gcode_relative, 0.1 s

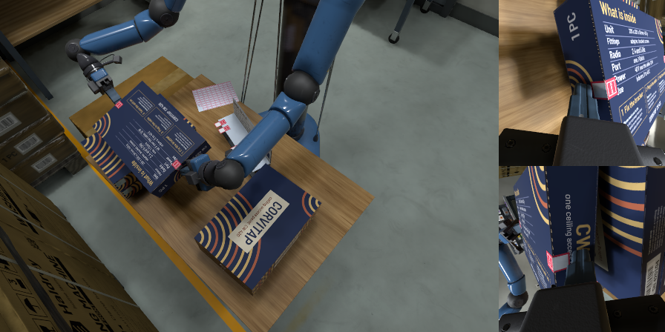R 532 -327 860, 15 83 -53, -12 -52 -85, 0. L 594 31 860, 5 -76 -64, -33 -62 71, 0. Base. Camera 850 471 1694, -40 -31 -86, -59 80 -1

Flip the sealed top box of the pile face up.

T1 G91 G1 X-0.5 Y8.5 Z4.5 A3.4 B2.3 C-0.5 S0.0
T2 G91 G1 X0.2 Y8.7 Z5.2 A-0.7 B3.2 C-0.3 S0.0
